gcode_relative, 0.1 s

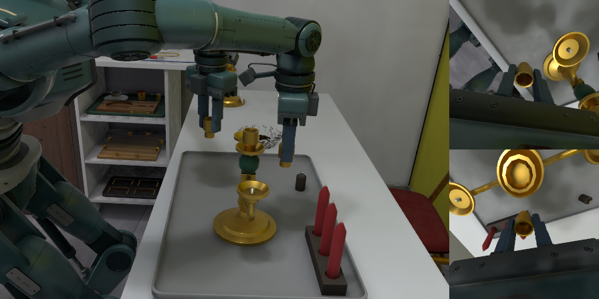R 553 -238 193, 1 1 -100, 19 98 1, 29. L 417 -81 186, 0 0 -100, 65 -76 0, 29. Base. Camera 372 -948 519, 8 91 -41, 100 -7 4

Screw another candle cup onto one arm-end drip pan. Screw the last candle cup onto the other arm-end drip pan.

T1 G91 G1 X-11.5 Y-19.2 Z6.4 A-0.1 B0.2 C2.4 S21.0
T2 G91 G1 X14.5 Y-5.4 Z10.5 A0.0 B0.1 C3.9 S20.7
